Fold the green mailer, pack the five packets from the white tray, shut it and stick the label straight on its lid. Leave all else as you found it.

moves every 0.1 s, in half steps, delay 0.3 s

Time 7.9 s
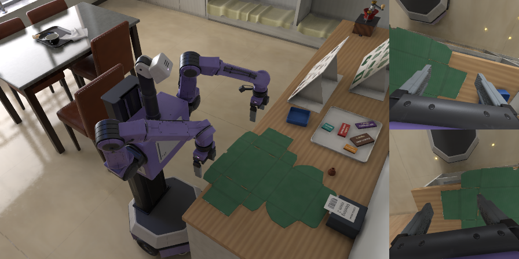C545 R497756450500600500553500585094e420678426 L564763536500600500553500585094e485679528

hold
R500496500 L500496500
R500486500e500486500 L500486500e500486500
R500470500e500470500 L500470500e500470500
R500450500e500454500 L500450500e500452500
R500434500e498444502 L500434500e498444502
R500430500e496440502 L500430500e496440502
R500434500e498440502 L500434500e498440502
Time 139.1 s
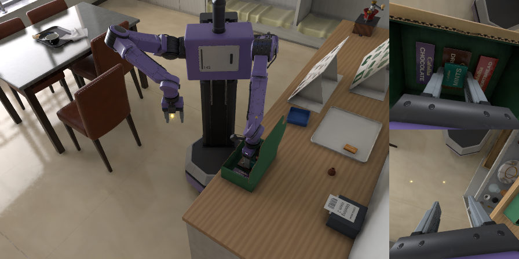C545 R462749515500600500600500496059e402664566 L550787478500600500558500582044e560669531

hold
L502500500500500500511
hold
hold
L500500500
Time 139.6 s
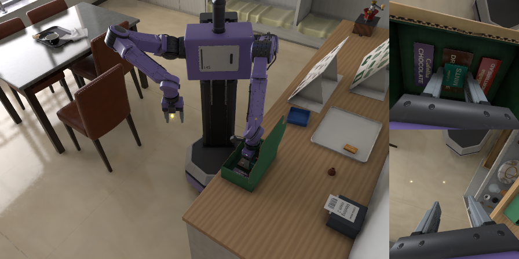C545 R462749515501600500600499496059e402664566 L550789478500600500558500582044e560670531

L500484500
L500456500
L502420504
L509388513
L526384541
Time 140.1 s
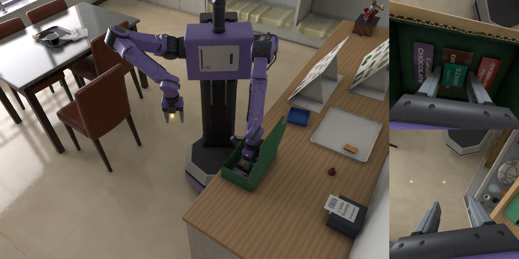C545 R462749515500600500600500496059e402664566 L550789478500600500558500582055e560669531

L553402581500502500500
L577434620502504500500
L595464646502504500500
L604484658502504500503
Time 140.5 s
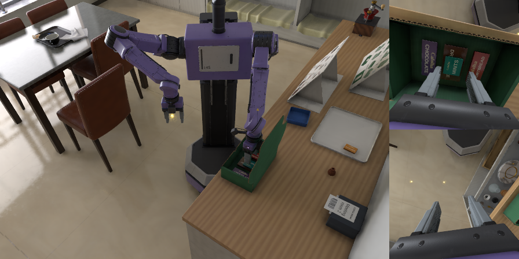C545 R462749515501600500600499496059e402664566 L551775479500600499557501582055e562659536

L605494663502504500500
L616500654502504498500
L630506635502506498500
L650512594
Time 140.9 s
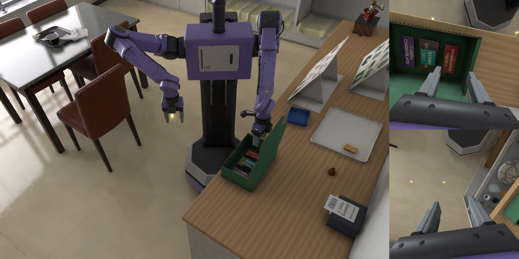C545 R462749515501600500600499496059e402664566 L563767498499600499559501581056e569644548

L667520544502506500500e616504507
L679524501e624524490
L686530471502506498500e626540482
L689530459e620548481
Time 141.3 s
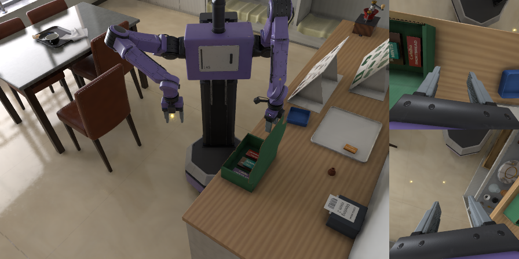C545 R462749515501600500600499496059e402664566 L582767519500600499561501579058e580637556

L691530456500504498500e616558483
L691528454500504498500e612564486
L693528452500504498500e607572490
L693530452e603580494
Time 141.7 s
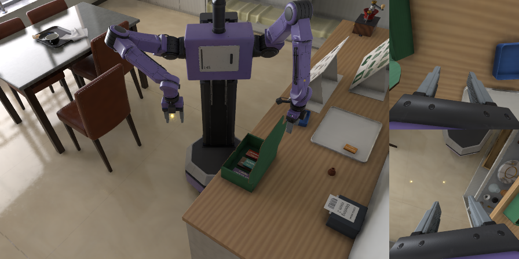C545 R462749515501600500600499496059e402664566 L608771517499600500563501578058e599641555

L693530452500504496500e597588495
L687528453500504496500
L675526456
L658524461498504498500
